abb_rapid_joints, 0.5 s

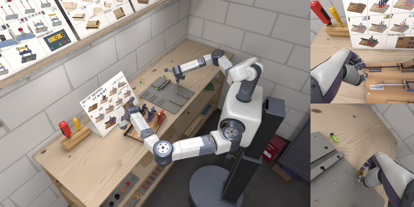R joints 88 61 -108 88 57 -89 124, 539 -497 48, -1 0 -100, 0 -100 0, 3, tips 15 36 124, 15 65 125, 7 44 65, -9 40 58, -21 40 52. L joints 86 36 -87 77 75 -62 67, 690 153 148, -13 -40 -91, -94 -25 24, 18, tips 15 -31 124, 21 -64 125, 4 -63 125, -12 -64 122, -27 -66 110. Torso joints 728. Base. Camera 172 970 1253, 26 -67 -70, -93 -36 -1
T_ROB_R: MoveAbsJ [87.7,61.1,-108.4,88.4,57.4,-89.2,123.6], vmax, fine, tool0;
T_ROB_R: g_MoveTo 3.4;
T_ROB_R: Set_thumb [15.5,35.9,124.1];
T_ROB_R: Set_index [15.4,64.5,125.2];
T_ROB_R: Set_middle [6.7,44.1,65.2];
T_ROB_R: Set_ring [-9.5,40.1,57.6];
T_ROB_R: Set_little [-21.0,39.6,52.5];
T_ROB_L: MoveAbsJ [85.7,36.1,-86.9,76.5,75.5,-62.4,67.1], vmax, fine, tool0;
T_ROB_L: g_MoveTo 17.9;
T_ROB_L: Set_thumb [14.8,-30.6,124.2];
T_ROB_L: Set_index [20.8,-63.6,125.4];
T_ROB_L: Set_middle [3.6,-63.4,125.1];
T_ROB_L: Set_ring [-12.2,-63.6,121.9];
T_ROB_L: Set_little [-27.2,-65.8,109.7];
Set_torso [727.6];
Set_base [0.0,0.0,0.0];

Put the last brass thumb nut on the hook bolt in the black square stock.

T_ROB_R: MoveAbsJ [90.5,60.1,-109.9,91.2,57.1,-89.0,121.5], vmax, fine, tool0;
T_ROB_R: g_MoveTo 0.0;
T_ROB_R: Set_thumb [16.3,46.4,120.7];
T_ROB_R: Set_index [17.2,52.3,121.7];
T_ROB_R: Set_middle [6.7,45.1,63.2];
T_ROB_R: Set_ring [-10.4,40.9,57.1];
T_ROB_R: Set_little [-21.2,41.1,51.1];
T_ROB_L: MoveAbsJ [85.4,36.2,-86.4,76.5,75.2,-62.5,67.0], vmax, fine, tool0;
T_ROB_L: g_MoveTo 18.3;
T_ROB_L: Set_index [20.8,-64.4,125.1];
T_ROB_L: Set_little [-27.2,-66.0,109.8];
Set_base [0.0,-0.1,0.0];
